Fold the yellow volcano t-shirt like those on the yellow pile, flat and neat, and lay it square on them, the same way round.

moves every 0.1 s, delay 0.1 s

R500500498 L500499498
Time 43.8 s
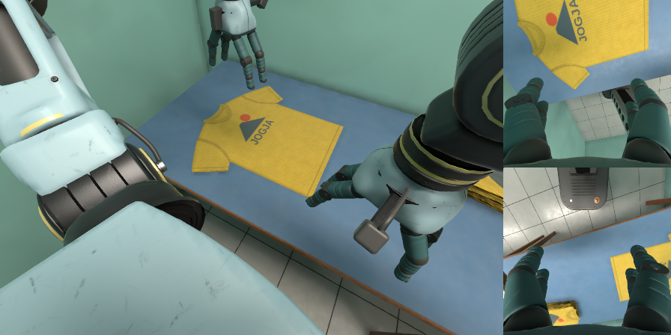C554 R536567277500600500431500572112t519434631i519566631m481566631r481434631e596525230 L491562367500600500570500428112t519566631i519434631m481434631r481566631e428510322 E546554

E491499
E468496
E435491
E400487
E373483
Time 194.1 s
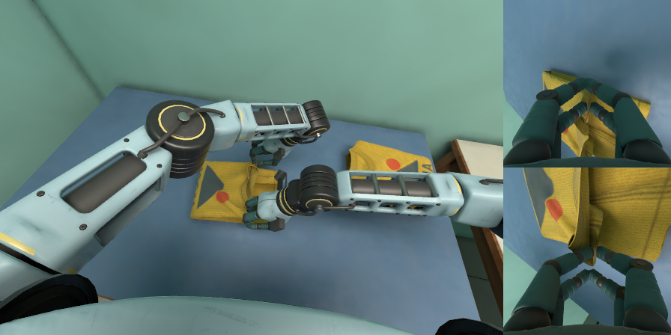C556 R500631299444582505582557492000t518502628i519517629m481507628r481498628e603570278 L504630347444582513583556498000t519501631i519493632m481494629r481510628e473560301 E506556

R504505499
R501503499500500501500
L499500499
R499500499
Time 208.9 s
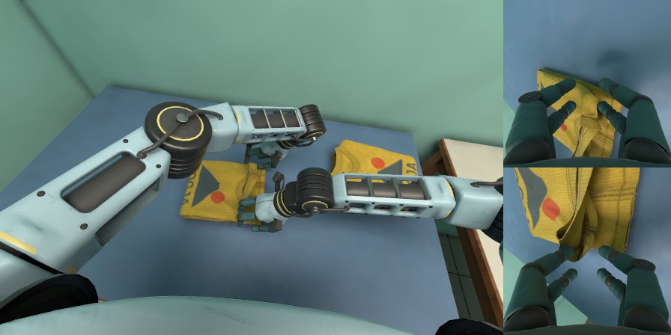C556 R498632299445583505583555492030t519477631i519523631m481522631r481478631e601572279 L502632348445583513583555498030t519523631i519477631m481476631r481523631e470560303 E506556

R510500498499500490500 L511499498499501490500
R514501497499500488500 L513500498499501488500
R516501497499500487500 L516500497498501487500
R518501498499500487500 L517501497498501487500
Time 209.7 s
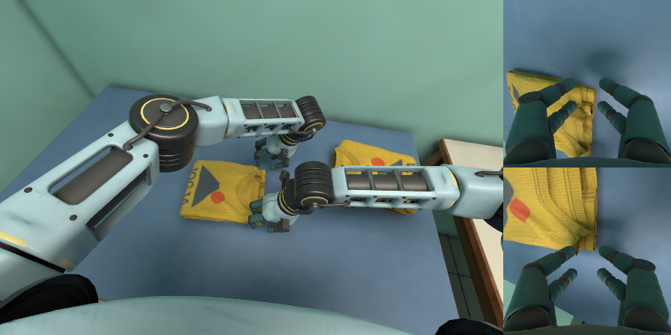C556 R509633298467594503594533491030t518477631i519523631m481523631r481477631e600566283 L513633346468594511594533494030t519523631i519477631m481477631r481523631e465559306 E506556

R508495498499500491500 L506495499499500491500
R506490498499500493500 L504490499499500493500
R505485499499500494500 L503485499499500494500
R504480499499500495500 L503480498499501495500
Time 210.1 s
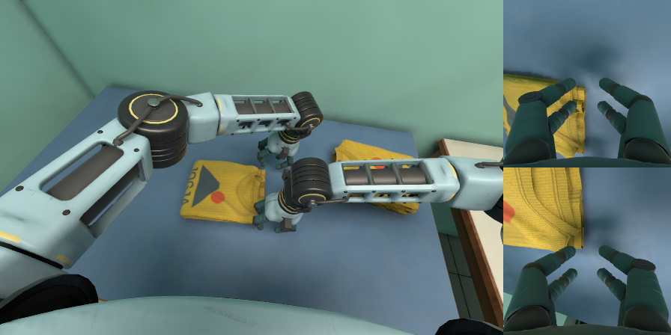C556 R512631298477597502597523491030t518477631i519523631m481523631r481477631e599564284 L516631346478597510597523493030t519523631i519477631m481477631r481523631e461557307 E506556

R503477499500500495500 L502477499499501496500
R502476498500500496500 L501476498499501496500
R501476498500500496500 L500476499499500496500
R501476499499500496500 L500477499499500497500
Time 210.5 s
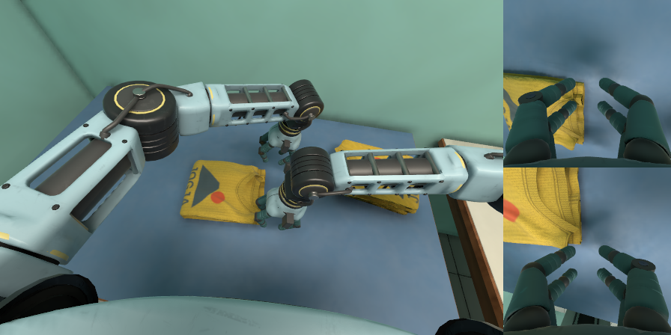C556 R513624298482598502598519491030t518477631i519523631m481523631r481477631e598560286 L517624346482598510598518492030t519523631i519477631m481477631r481523631e458553308 E506556

R500478499 L500478499499500497500
R500480499500500497500 L499481499499500498500
R500484499500500498500 L499484499499500498500
R499489499 L500489498
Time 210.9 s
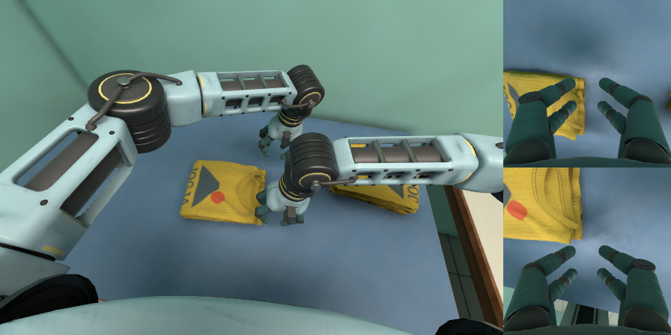C556 R514617297485599501598515491030t518477631i519523631m481523631r481477631e597556287 L517617346486599509599515492030t519523631i519477631m481477631r481523631e456550309 E506556

hold
hold
hold
hold
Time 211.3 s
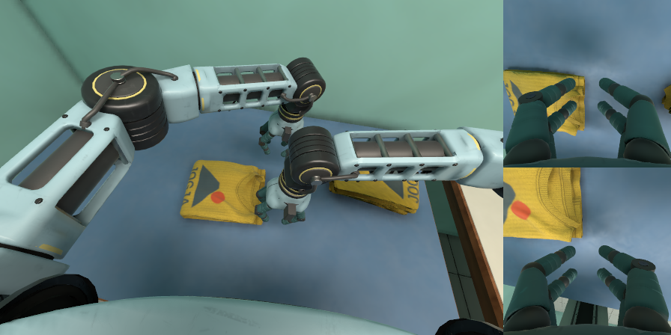C556 R514615297486599501599514491030t518477631i519523631m481523631r481477631e597556287 L517615346486599508599514492030t519523631i519477631m481477631r481523631e456550309 E506556

R499500499500502499500t500488500i500511500m500512500r500488500 L494497499500499499500t500511500i500489500m500489500r500511500
R499499499500504499500t500476500i500523500m500524500r500476500 L490495499501497498500
R499499499499506499500t500467500i500534500m500534500r500466500 L485492499501496498500r500509500
R499498499499508499500t500469500i500535500m500535500r500466500 L483491498501495498500
R499498499499509499500r500476499 L482490498501495498500
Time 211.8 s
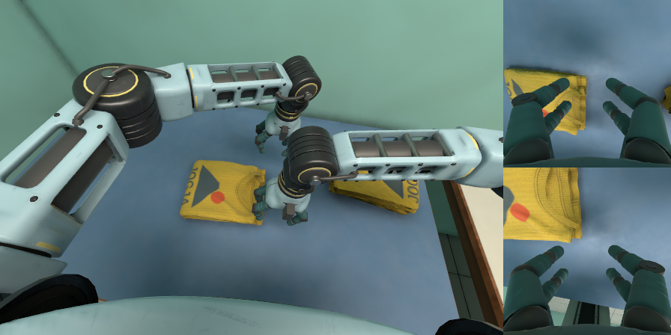C556 R514615297487599501598513486081t518450632i519547632m481547632r481453632e596556288 L514614346488599509599513495050t519534631i519467631m481467631r481533631e450549310 E506556

R499498499500510499500t500489499 L480489498501494498500
R499498500500511498500m500505499 L479488498500494497500
R499498500499512498500 L477487498500493497500
R498497500499512498500 L475487498500493497500
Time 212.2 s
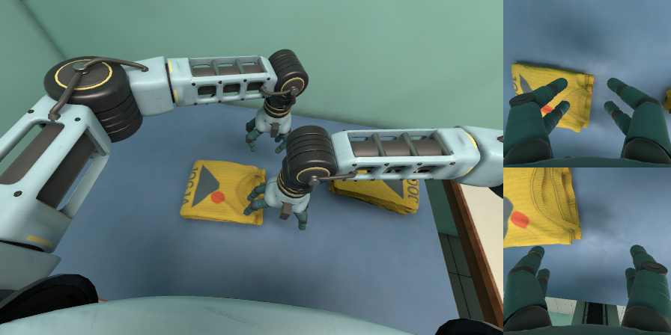C556 R514615298488599502596512475112t518435631i519566631m481566632r481435631e595556288 L508610346490599509600510502051t519534631i519466631m481466631r481534631e442547311 E506556

R498497500499513499500r500499500 L474487497501492497500
R498497500499514498500 L473486497501491497500
R498498500499515498500 L472485496501491497500
R497498500499516498500 L471485496501491497500
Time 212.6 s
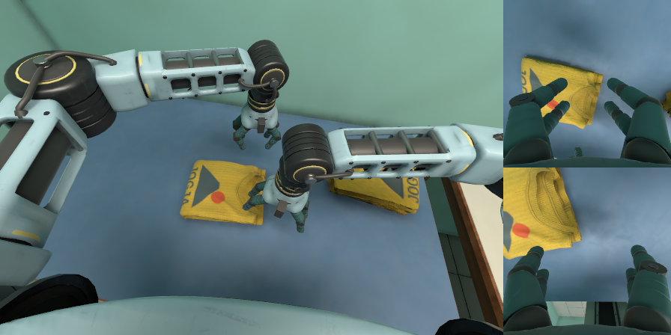C556 R513614298491600502591510460112t518434631i519566631m481566631r481434631e594556289 L500606345493599509599506511051t519534631i519466631m481466631r481534631e432545310 E506556

R497498501499516498500 L470486495501491496500
R497498501499517498500 L469486495501490496500
R497498501498517498500 L468486495501489496500
R496498501498518498500 L467486495501489496500
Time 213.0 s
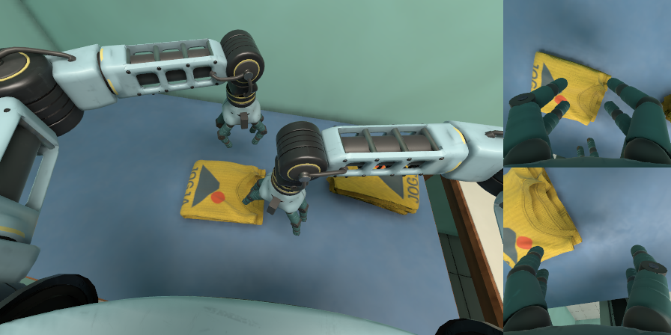C556 R513613298493600503584507446112t518434631i519566631m481566631r481434631e592556290 L492602344496599510598502520051t519534631i519466631m481466631r481534631e423543308 E506556

R496499502498519498500 L467487494501489496500
R496499502499520497500 L467489493501489496500
R496499502499520497500 L466490492502488496500
R495499502499521497500e491498505 L466491491502488495500
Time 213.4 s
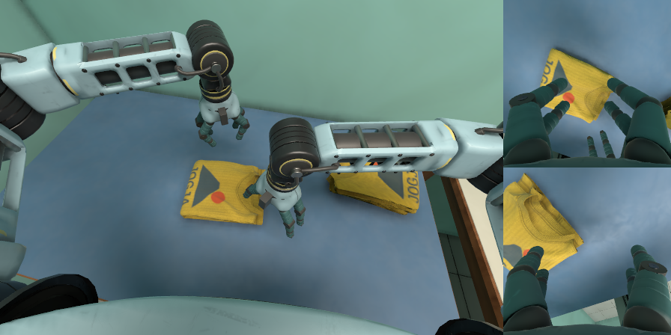C556 R512613299496600502569504427112t518434631i519566631m481566631r481434631e589556292 L479597343500599512594496534051t519534631i519466631m481466631r481534631e409542302 E506556

R495499502499521498500e490496505 L466493491502487495500
R495499503499521498500e490497505 L466494491501488496500
R495500503499522498500 L466496490500488497500e472501478
R494500504499522499500 L466496489500488498500e472499476
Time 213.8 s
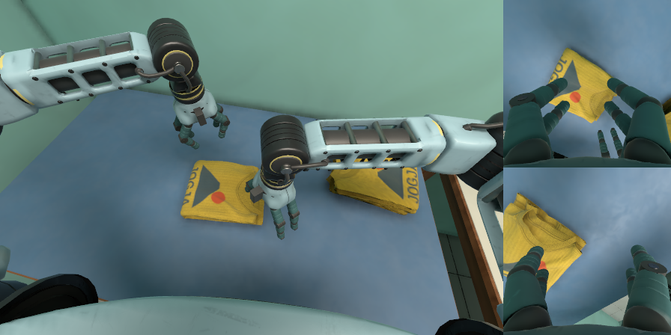C556 R510613301499600501549501413112t518434631i519566631m481566631r481434631e586555294 L468595340504599515588490546051t519534631i519466631m481466631r481534631e398543295 E506556

R493500504499523500500 L467496488500488498500
R492501505500523500500 L467497487501488498500
R491501506500524500500 L467497487501488498500
R489501507500524500500 L467497487501488498500
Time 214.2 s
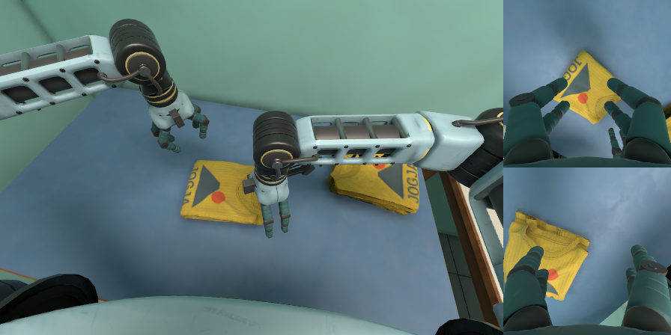C556 R508613302500600500525500403112t518434631i519566631m481566631r481434631e583556295 L457594337505599516581487558051t519534631i519466631m481466631r481534631e389543286 E506556

R488502508500524500500 L467497486501488498500
R488502509501524500500 L467498485500487498500
R487503509501524500500 L468498484500487498500
R487503510501524501500 L469498483500487498500
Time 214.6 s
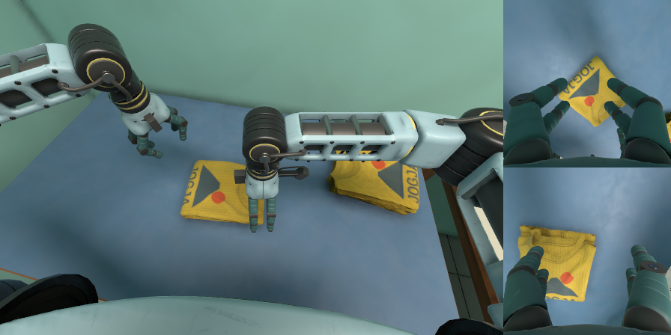C556 R504614305501600500501500400112t518434631i519566631m481566631r481434631e580556296 L447594333505598518573484567051t519534631i519466631m481466631r481534631e383544278 E506556

R486503510500524501500 L470498483501488498500
R486503510500524501500 L470498482501488498500
R487504510500524500500 L472499483501488498500
R487504509501523500500 L478499486501491499500
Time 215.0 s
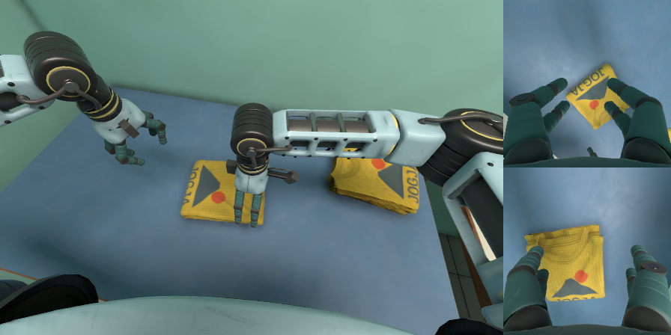C556 R499615308500600500474500403112t518434631i519566631m481566631r481434631e575558297 L437593328505598519562482576051t519534631i519466631m481466631r481534631e377546266 E506556

R488504509501523500500 L486499490500494499500
R488504508501523500500
R489505508500523500500
R489505507500522501500
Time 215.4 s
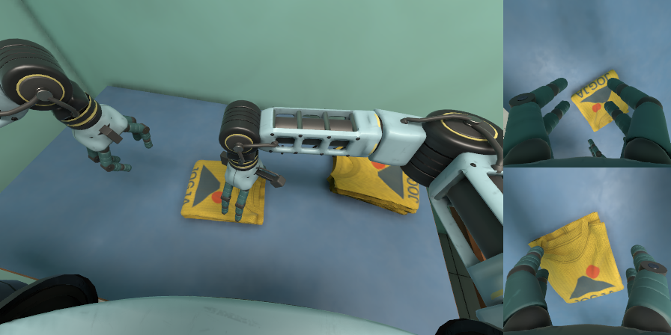C556 R495617312501600500447500415112t518434631i519566631m481566631r481434631e569559298 L431593325505598520555480581051t519534631i519466631m481466631r481534631e375547259 E506556

R489505507500521501500
R490506507501521501500
R490507507501520500500
R490507506501520500500
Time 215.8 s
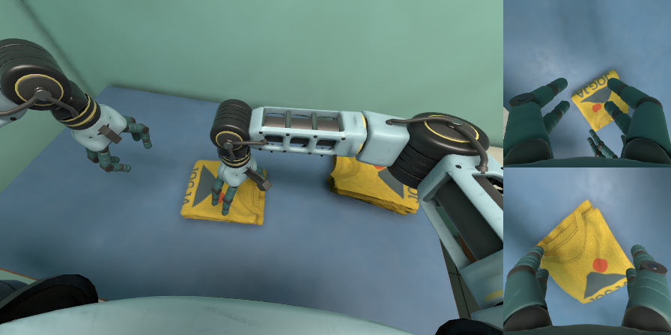C556 R491619315500600500428500431112t518434631i519566631m481566631r481434631e565561298 L431593324505598520555481581051t519534631i519466631m481466631r481534631e375547259 E506556

R490507506500519500500
R491508506500519500500
R491508506500519500500
R492508505501518500500
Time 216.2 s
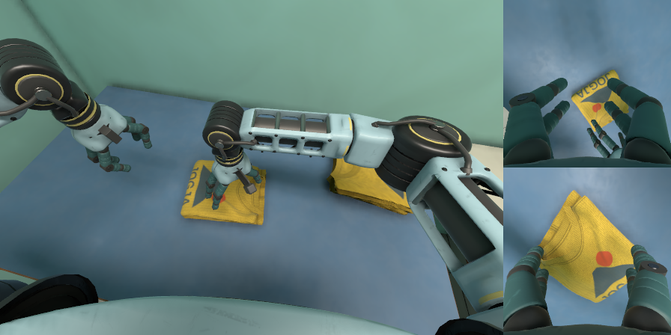C556 R487621317501600500414500448112t518434631i519566631m481566631r481434631e561563298 L431593324505598520555481581051t519534631i519466631m481466631r481534631e375547259 E506556

R492508505501517501500
R492508504501516501500
R492508505500515501500
R493507504500515500500
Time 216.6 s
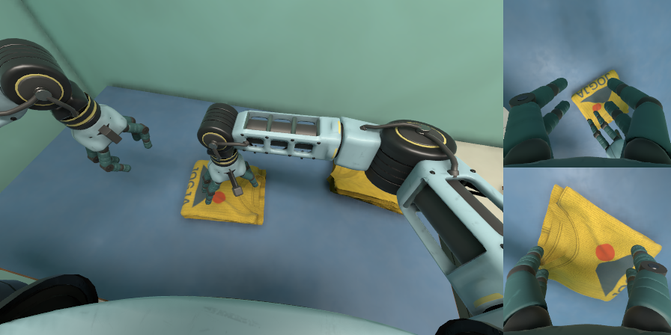C556 R484624319500600500406500466112t518434631i519566631m481566631r481434631e557564298 L431593324505598520555481581051t519534631i519466631m481466631r481534631e375547259 E506556

R494507505500514500500
R494507504500513500500
R494507503501512500500
R494507503501512500500
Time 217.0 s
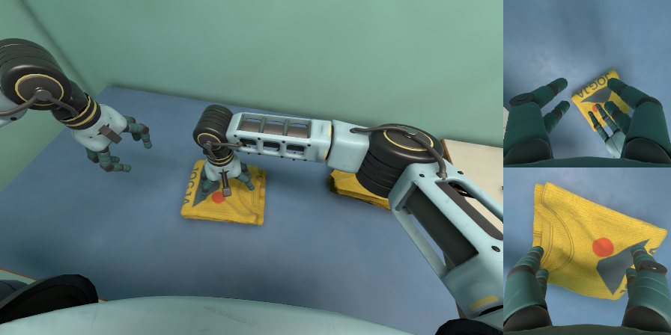C556 R482627321500600500402500482112t518434631i519566631m481566631r481434631e554566297 L431593324505598520555481581051t519534631i519466631m481466631r481534631e375547259 E506556

R495506503501511500500
R496505502500510501500
R496505502500509501500
R496504502500508501500
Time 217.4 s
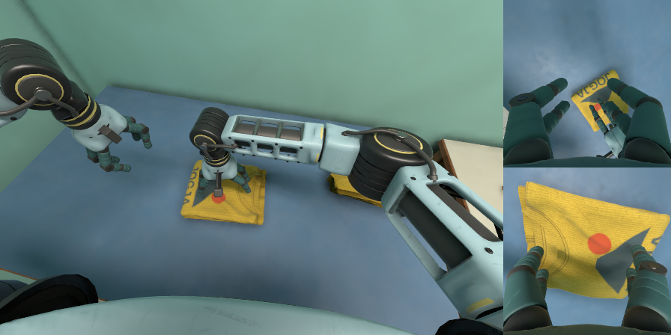C556 R480629322500600500400500494112t518434631i519566631m481566631r481434631e552567297 L431593324505598520555481581051t519534631i519466631m481466631r481534631e375547259 E506556

R497504502500507500500
R499502501500505500500
R500501500
hold
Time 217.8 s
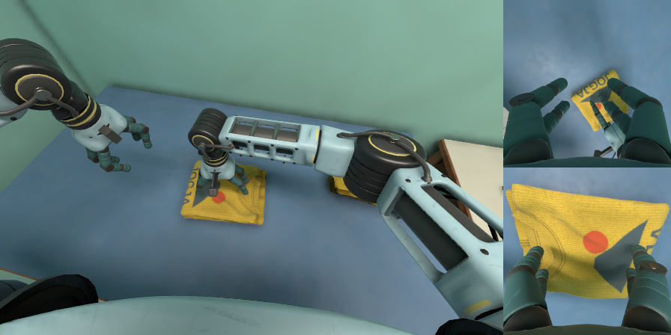C556 R479630323500600500400500502112t518434631i519566631m481566631r481434631e551567296 L431593324505598520555481581051t519534631i519466631m481466631r481534631e375547259 E506556

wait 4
R502499499 L502499499
hold
hold
hold
